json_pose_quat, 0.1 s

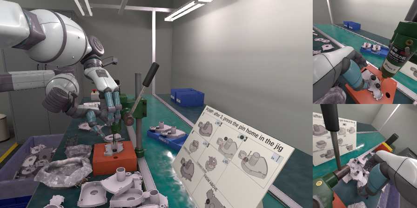R 746 -207 1027, -1 0 -100, 31 -95 0, 72, tips 21 12 154, 30 104 155, 6 104 155. L 742 -5 892, 50 -38 -78, -61 -79 -1, 52, tips 21 -22 153, 34 -94 155, 9 -95 154. Base. Camera 724 -904 1231, 26 94 -23, 96 -27 1
{"right": {"position": [0.746, -0.207, 1.027], "rotation": [0.001, 0.987, 0.159, -0.007], "gripper": 0.072, "thumb": [0.021, 0.012, 0.154], "index": [0.030, 0.104, 0.155], "middle": [0.006, 0.104, 0.155]}, "left": {"position": [0.742, -0.005, 0.892], "rotation": [0.104, 0.892, -0.306, 0.317], "gripper": 0.052, "thumb": [0.021, -0.022, 0.153], "index": [0.034, -0.094, 0.155], "middle": [0.009, -0.095, 0.154]}, "base": [0.000, 0.000, 0.000]}

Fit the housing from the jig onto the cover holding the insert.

{"right": {"position": [0.747, -0.206, 1.027], "rotation": [0.001, 0.987, 0.159, -0.005]}, "left": {"position": [0.745, -0.018, 0.883], "rotation": [0.105, 0.891, -0.306, 0.317], "thumb": [0.021, -0.021, 0.153]}}
